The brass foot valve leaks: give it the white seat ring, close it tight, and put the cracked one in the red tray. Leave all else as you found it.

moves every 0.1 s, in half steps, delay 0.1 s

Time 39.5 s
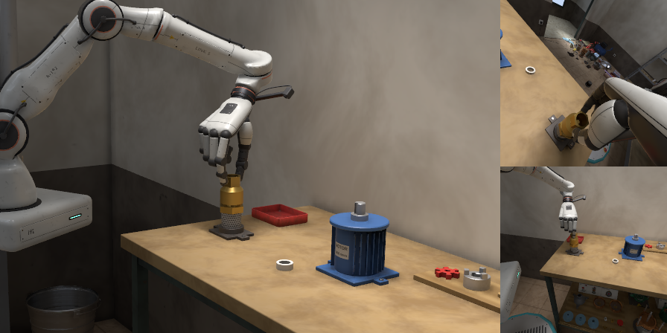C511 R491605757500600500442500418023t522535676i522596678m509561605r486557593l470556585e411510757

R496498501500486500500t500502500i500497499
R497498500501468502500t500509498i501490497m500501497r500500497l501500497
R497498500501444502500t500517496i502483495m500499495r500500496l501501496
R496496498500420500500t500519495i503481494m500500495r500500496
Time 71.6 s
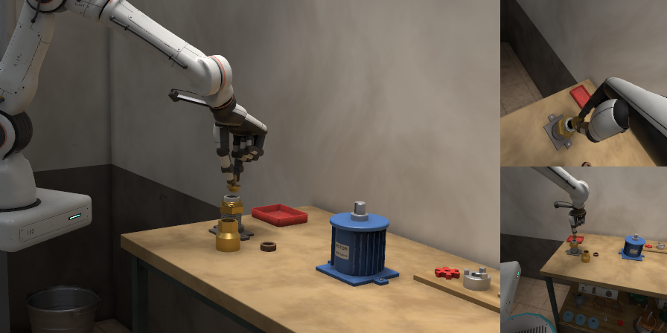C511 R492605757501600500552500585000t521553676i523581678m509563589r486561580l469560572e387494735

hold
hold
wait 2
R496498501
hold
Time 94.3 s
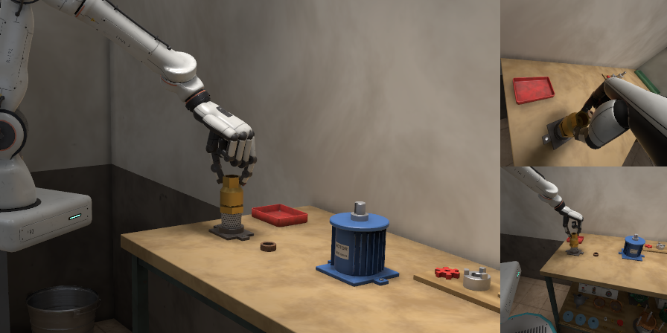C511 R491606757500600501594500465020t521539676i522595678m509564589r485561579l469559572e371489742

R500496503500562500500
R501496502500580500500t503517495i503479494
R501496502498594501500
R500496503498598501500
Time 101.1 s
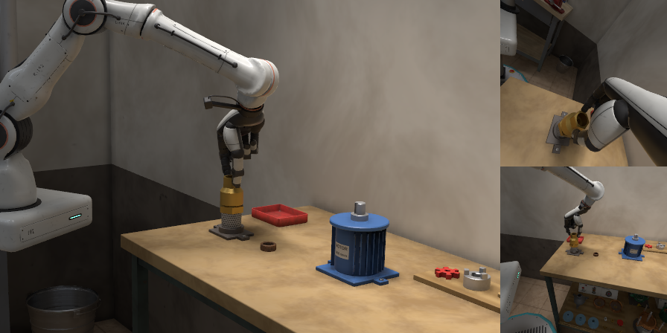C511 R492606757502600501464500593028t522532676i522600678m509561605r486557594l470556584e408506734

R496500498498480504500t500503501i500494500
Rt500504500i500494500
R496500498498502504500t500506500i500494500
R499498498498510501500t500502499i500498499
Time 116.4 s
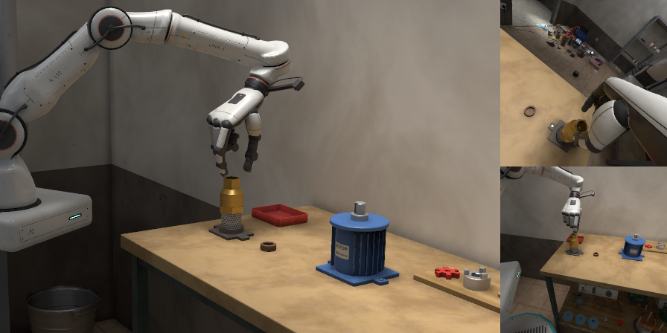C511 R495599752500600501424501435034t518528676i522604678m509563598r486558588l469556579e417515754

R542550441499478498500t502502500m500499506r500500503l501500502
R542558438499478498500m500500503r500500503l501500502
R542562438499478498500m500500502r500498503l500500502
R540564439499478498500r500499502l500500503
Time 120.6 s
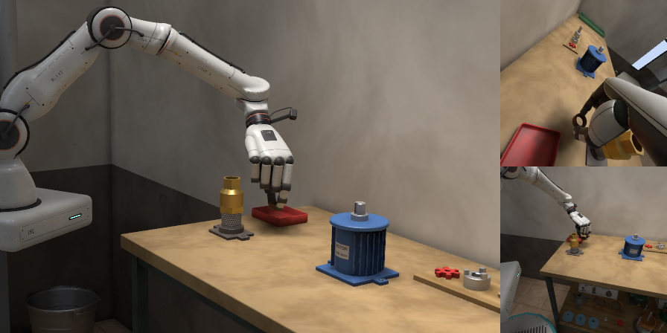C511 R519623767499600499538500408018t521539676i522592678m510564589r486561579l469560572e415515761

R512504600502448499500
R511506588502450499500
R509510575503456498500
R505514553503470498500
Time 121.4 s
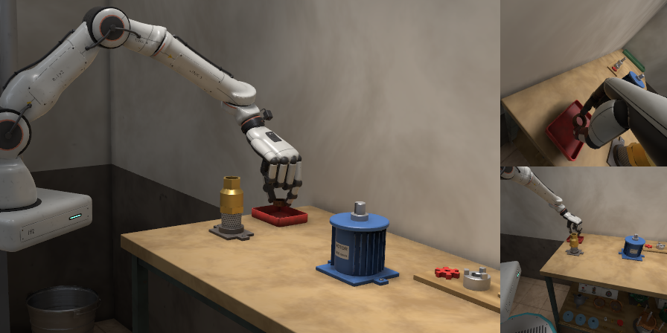C511 R523628793499600500577500437018t521539676i522592678m510564589r486561579l469560572e412515768

hold
hold
R499518498
R499538498
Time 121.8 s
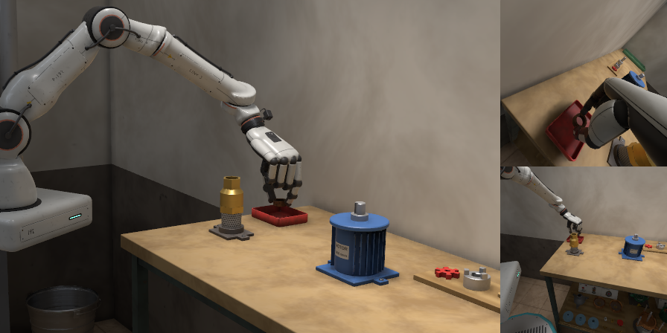C511 R523628793500600500577500437018t521539676i522592678m510564589r486561579l469560572e412515768

R499542498
R497528500
R497514500
R497504500
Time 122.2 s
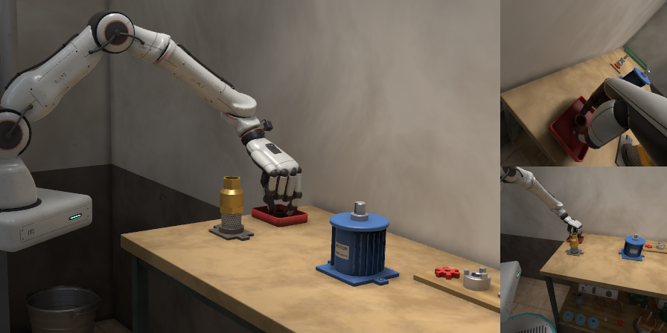C511 R523636793500600500577501436018t521539676i522592678m510564589r486561579l469560572e415518769

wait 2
Rt501505499i501495499
R497496500t501500500i500499500
R497494500t500499500i500501500
R497492500t500499500i500502500
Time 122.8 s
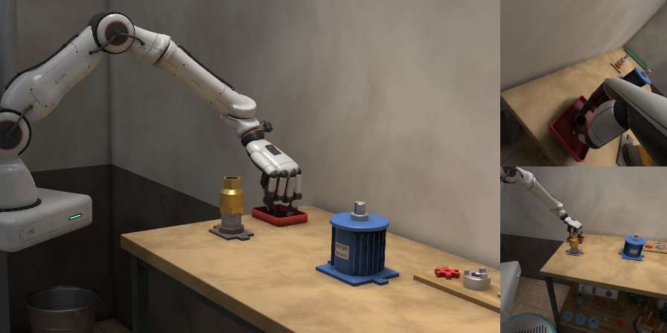C511 R523636793500600500577500436019t522538676i522593678m510564589r486561579l469560572e415518769

R499480498t499498500i500502500
R498464497t500497500i500502500
R496444498t500495500i500505500m500498506r500498505l501498505
R490430497t500497500m500497510l500498504
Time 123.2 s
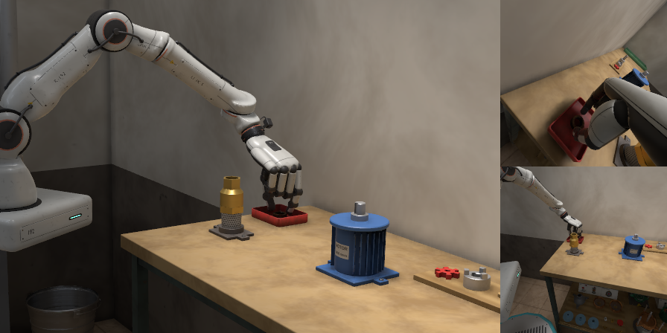C511 R523632793500600500577500436023t521536677i522595678m510564589r486561579l469560572e414517769

R475420493m499498511r500497509l501497508
R457422488m499500509r500499506l500499505
R444432486m499501505r500500505l500500504
R438446485m500500503r500500503l500500502
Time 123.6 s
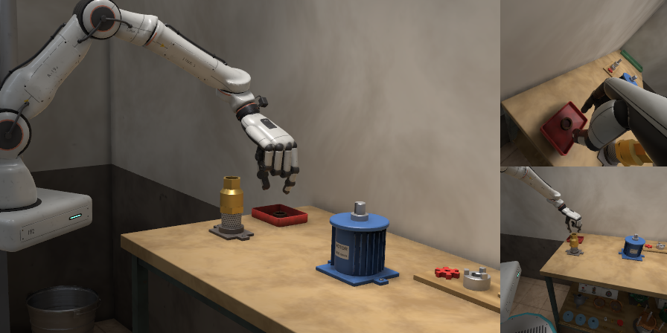C511 R520619792500600501577500437026t521533676i522600678m509561600r486558588l469556579e406508765

R445462485i499500500m500500502r500500503l501500502
R455474485l501500502
R473488492r500499502l501500502
hold
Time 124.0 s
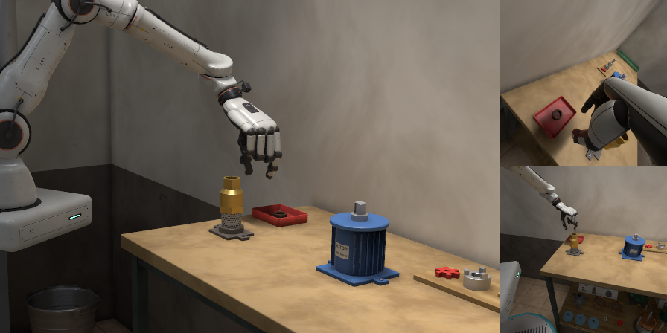C511 R508608789501600501577500437027t521533676i522600678m509561604r486558592l469556582e395500760

Rl500499501
hold
hold
Rl501500500
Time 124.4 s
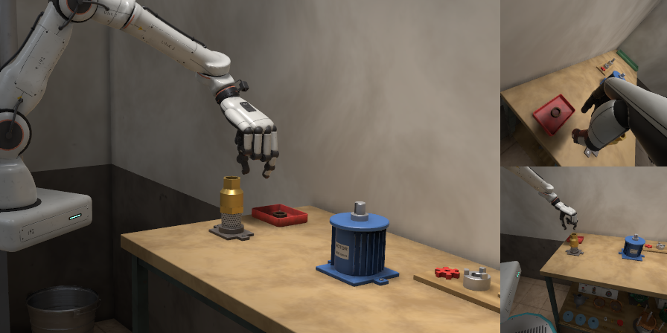C511 R506607789500600500577500437027t521533676i521601678m509561605r486557594l469556584e394500760

hold
hold
hold
hold
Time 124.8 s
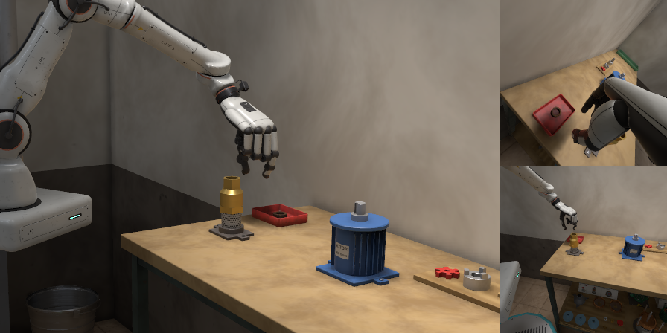C511 R506607788500600500577500436027t521533676i521601678m509561605r486557594l470556584e394500760

hold
hold
hold
hold
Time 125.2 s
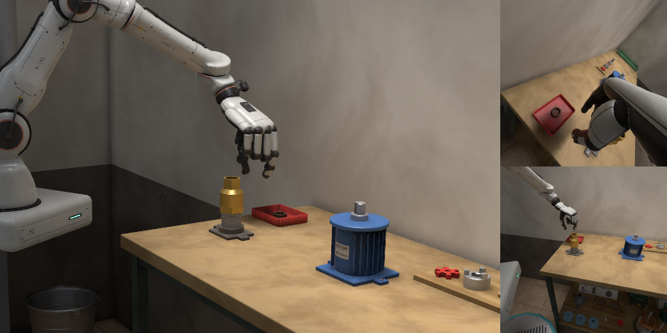C511 R506607788500600500577500436027t521533676i521601678m509561605r486557594l470556584e394500760

done
